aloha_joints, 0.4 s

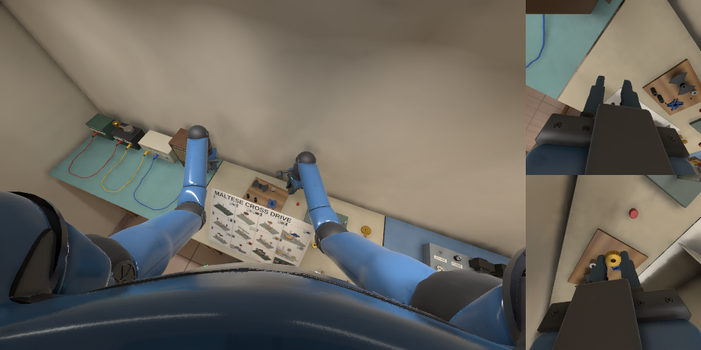R joints -11 21 67 9 -91 79, 529 -90 97, -9 15 -98, -93 -37 3, 24. L joints 9 24 75 0 -102 4, 567 294 171, -4 0 -100, 22 -98 0, 29. Torso joints 831. Base. Camera 98 7 941, 51 5 -86, 9 -100 0
[0.158, 0.424, 1.309, -0.003, -1.774, 0.062, 0.31, -0.194, 0.362, 1.162, 0.164, -1.586, 1.384, 0.26, 0.831, 0.000, 0.000, 0.000]

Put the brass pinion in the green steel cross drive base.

[0.158, 0.423, 1.310, -0.003, -1.774, 0.062, 0.31, -0.018, 0.203, 1.476, 0.152, -1.728, 1.407, 0.01, 0.831, 0.000, 0.000, 0.000]
